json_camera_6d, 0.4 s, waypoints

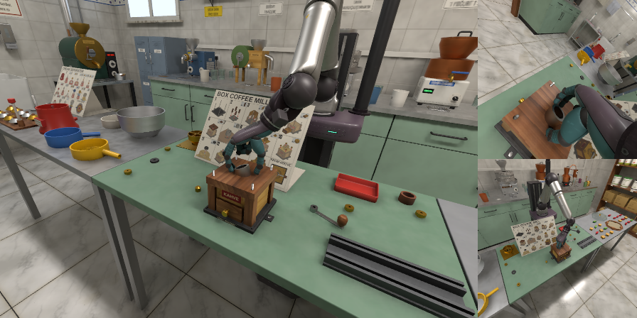R 14 25 590, -3 90 43, -96 -14 23, 53, tips 14 13 124, 24 81 125, 6 81 125, -10 41 62, -22 40 56. Base. Camera 419, 4 -89 -45
{"arm": {"position": [0.014, 0.025, 0.590], "rotation": [-0.267, 0.411, -0.871, -0.963, -0.143, 0.228], "gripper": 0.053, "thumb": [0.014, 0.013, 0.124], "index": [0.024, 0.081, 0.125], "middle": [0.006, 0.081, 0.125], "ring": [-0.010, 0.041, 0.062], "little": [-0.022, 0.040, 0.056]}, "base": [0.000, 0.000, 0.000]}

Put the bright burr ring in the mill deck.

{"arm": {"position": [0.015, 0.015, 0.584], "rotation": [-0.267, 0.417, -0.869, -0.963, -0.139, 0.230], "gripper": 0.056, "thumb": [0.015, 0.011, 0.124], "index": [0.024, 0.083, 0.125], "middle": [0.006, 0.083, 0.125], "ring": [-0.010, 0.041, 0.065], "little": [-0.021, 0.039, 0.059]}, "base": [0.000, 0.000, 0.000]}
